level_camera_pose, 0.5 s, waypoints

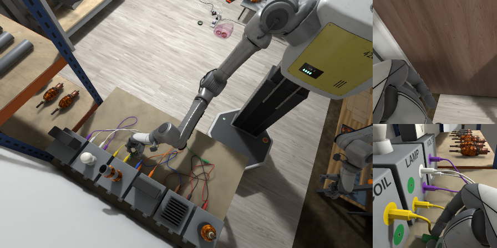R -183 892 215, -34 78 -53, -84 0 54, 0, tips 18 39 122, 19 61 123, 7 48 68, -11 47 60. L 711 872 77, -21 98 -2, -11 0 99, 13, tips 16 -30 122, 18 -71 124, 7 -47 80, -11 -43 71. Base. Camera 1720, 7 92 39, 100 -8 0
R454723304466578447416500554000t500500500i500500500m500500500r500500500 L678718269479598498489500599013t500500500i500500500m500500500r500500500 B500500500

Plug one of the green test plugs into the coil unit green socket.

R453723301467578447416500554000t501510496i502490495m500501499r499500499
